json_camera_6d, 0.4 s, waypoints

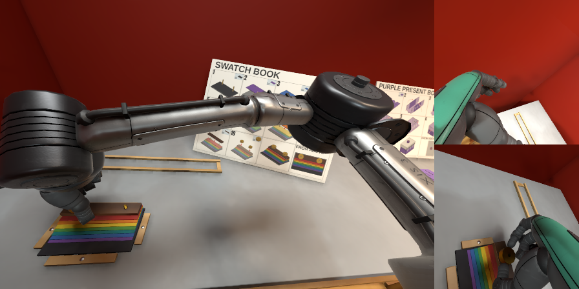R -254 117 269, -11 81 58, -80 -42 43, 15, tips 18 25 106, 18 68 107, 7 43 71, -10 41 61, -22 40 55. L -323 -22 -179, 16 -21 97, 98 12 -13, 96, tips 15 12 123, 21 -106 124, 4 -106 125, -13 -107 122, -28 -104 102. Base. Head -20 14. Camera 307, 13 -81 -57
{"right": {"position": [-0.254, 0.117, 0.269], "rotation": [-0.588, 0.415, -0.695, -0.801, -0.418, 0.428], "gripper": 0.015, "thumb": [0.018, 0.025, 0.106], "index": [0.018, 0.068, 0.107], "middle": [0.007, 0.043, 0.071], "ring": [-0.010, 0.041, 0.061], "little": [-0.022, 0.040, 0.055]}, "left": {"position": [-0.323, -0.022, -0.179], "rotation": [0.090, -0.971, -0.223, 0.984, 0.122, -0.134], "gripper": 0.096, "thumb": [0.015, 0.012, 0.123], "index": [0.021, -0.106, 0.124], "middle": [0.004, -0.106, 0.125], "ring": [-0.013, -0.107, 0.122], "little": [-0.028, -0.104, 0.102]}, "base": [0.000, 0.000, 0.000], "head": [-0.350, 0.250]}

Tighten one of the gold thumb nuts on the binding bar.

{"right": {"position": [-0.257, 0.118, 0.270], "rotation": [0.181, 0.582, -0.792, -0.976, 0.010, -0.216], "gripper": 0.016, "thumb": [0.017, 0.025, 0.106], "index": [0.018, 0.069, 0.108], "middle": [0.007, 0.043, 0.074], "ring": [-0.010, 0.041, 0.065], "little": [-0.021, 0.039, 0.059]}, "left": {"position": [-0.323, -0.022, -0.179], "rotation": [0.089, -0.971, -0.223, 0.984, 0.121, -0.133], "gripper": 0.096, "thumb": [0.015, 0.012, 0.123], "index": [0.021, -0.106, 0.124], "middle": [0.004, -0.106, 0.125], "ring": [-0.013, -0.107, 0.122], "little": [-0.028, -0.104, 0.102]}, "base": [0.000, 0.000, 0.000], "head": [-0.348, 0.250]}
